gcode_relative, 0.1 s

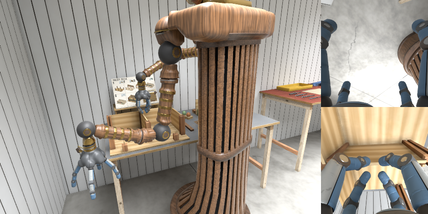R 553 156 220, -1 1 -100, -37 93 2, 33, tips 0 -26 179, 26 0 179, 0 26 179, -27 0 179. L 160 721 78, 0 0 -100, 89 -45 0, 195, tips 0 110 179, 110 0 179, 0 -110 179, -110 0 179. Base. Camera -666 903 683, 76 -58 -30, -62 -78 -7

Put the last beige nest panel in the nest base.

T1 G91 G1 X0.6 Y-2.5 Z5.1 A0.0 B0.0 C0.0 S32.6
